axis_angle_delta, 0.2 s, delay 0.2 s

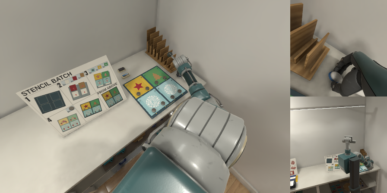R 308 -704 20, 11 -3 -99, -19 -98 1, 25, tips 15 25 124, 24 64 126, 6 66 125, -10 40 66, -22 40 59. Base. Head -49 57. Camera 97 -59 673, 36 -41 -84, -76 -66 0

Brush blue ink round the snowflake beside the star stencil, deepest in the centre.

gripper: 0.5; thumb: 0.0 0.0 0.0; index: 0.0 -0.3 -0.1; middle: 0.0 -0.9 0.0; ring: 0.0 0.0 0.0; little: 0.0 0.0 0.0
base: 0.0 0.0 0.0
